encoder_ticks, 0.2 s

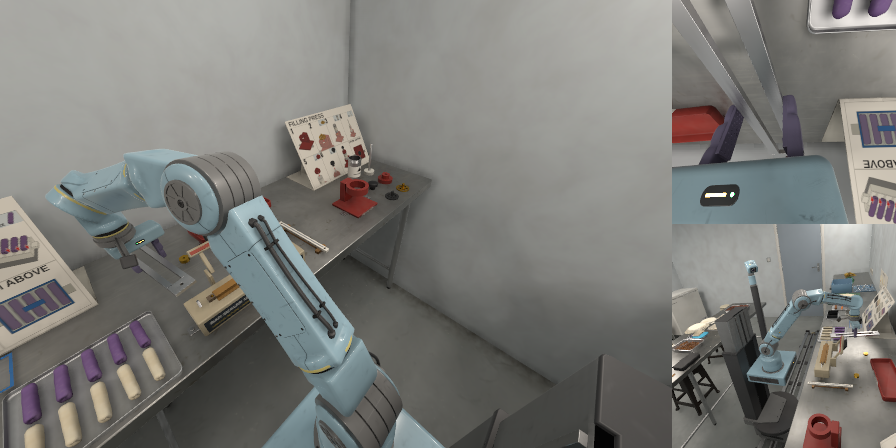R joints -1 34 24 78 -38 84 -9, 608 151 113, 0 0 -100, -18 98 0, 47. Torso joints 400. Base. Camera -1 121 550, 53 -58 -62, -74 -68 0
2032,2440,2316,2931,1613,3006,1944,47,400,0,0,2048

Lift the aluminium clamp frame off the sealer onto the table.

2014,2511,2284,2858,1615,2995,2027,38,400,0,0,2048
